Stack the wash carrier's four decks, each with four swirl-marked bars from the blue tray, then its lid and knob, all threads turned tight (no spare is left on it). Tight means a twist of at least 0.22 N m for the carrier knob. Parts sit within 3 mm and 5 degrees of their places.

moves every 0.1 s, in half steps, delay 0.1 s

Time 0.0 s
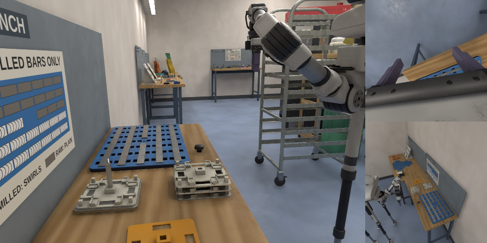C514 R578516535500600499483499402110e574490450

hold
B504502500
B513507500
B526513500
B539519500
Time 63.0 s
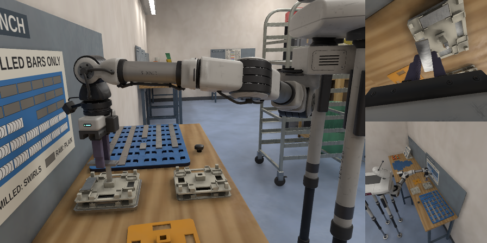C514 R450565402501600499509501600024e540513401

R500550498500480500500
R500526500500490500500
R500510500500496500500
hold
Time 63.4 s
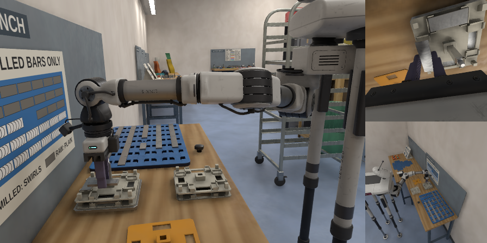C514 R450576401501600498494502600024e540517399

hold
R502512500
R502526500
R502530500502500500500
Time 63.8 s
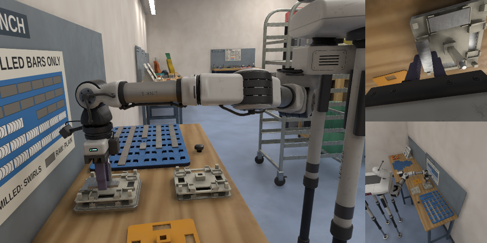C514 R450578401501600499493502600024e540518399

R502524500
R500516500
R500510500
hold
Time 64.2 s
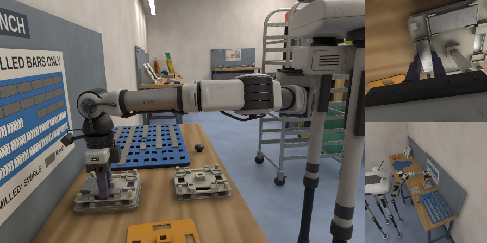C514 R450583401500600500494501600024e540520398

R500504500
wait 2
R500500500500500500510
R500500500500500500508
hold
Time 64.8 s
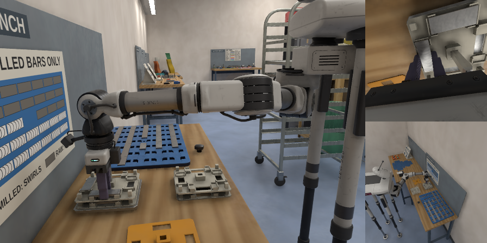C514 R450583401501600499493501600024e540521398

hold
hold
hold
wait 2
R500484500
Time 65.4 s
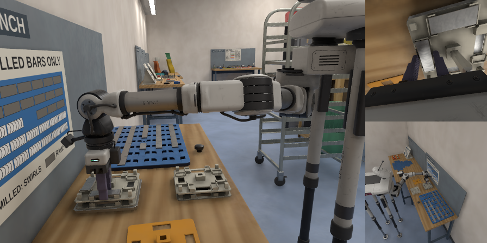C514 R450583401501600499493501600032e540521398

R500466500
R500446500500508500500
R502432502500520500500
R503414507500528500500
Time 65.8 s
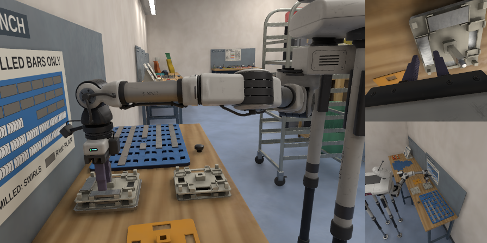C514 R450575401501600499497501600032e540518399

R509406520500534500500
R519426552500536500500
R532458583498536500500
R537486600498536500500
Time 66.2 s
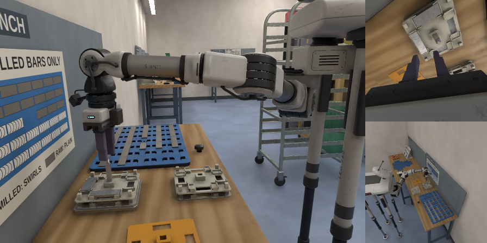C514 R453559408500600499521501598032e542510401

R538498606500536500500
R539508607502536498500
R539514607500534498500
R538516606500534500500
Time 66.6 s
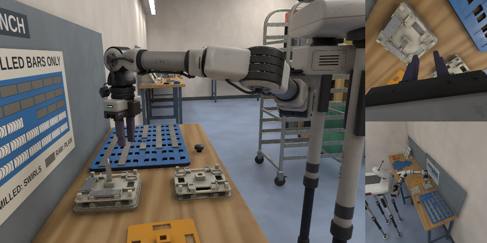C514 R461559430500600499546501589032e545506399

R537518606500536500500
R538522604502536498500
R536524604502536498500
R536526602500536498500
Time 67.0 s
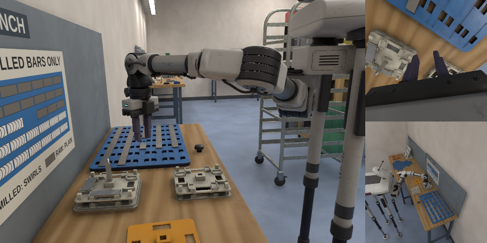C514 R469563452500600499567501574032e544506401

R538528603500536500500
R538530603500534500500
R536530602502534500500
R536530602502536498500
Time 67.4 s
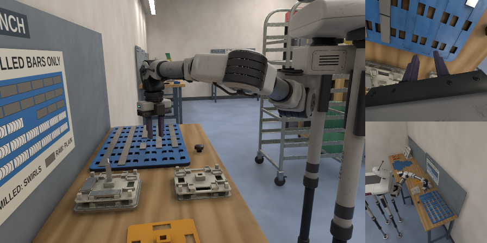C514 R477569474500600498584501554032e537507405

R536532602500536498500
R536534602500536500500
R535536600500536500500
R532538591502532500500
